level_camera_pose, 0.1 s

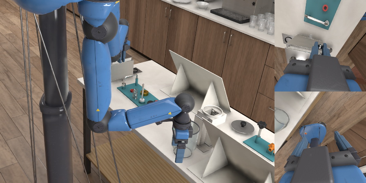R 215 874 1087, 0 100 0, 2 0 -100, 94. L -42 893 1959, 0 100 0, -75 0 -66, 16. Base. Camera 1067, 3 49 87, 100 -6 0
R554719522500600500502500400094 L489723740500600500425500434016 B500500500

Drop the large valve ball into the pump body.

L485720749500600500436500423000
